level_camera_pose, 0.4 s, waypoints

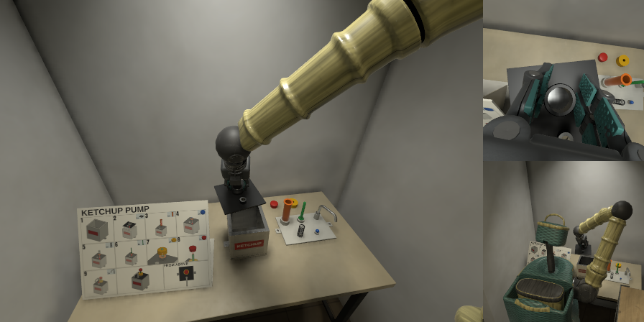R -15 381 495, 1 87 50, 100 1 -4, 40. Camera 694, 0 51 86, 100 0 0
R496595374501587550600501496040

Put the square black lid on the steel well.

R502620368512587548597500475001
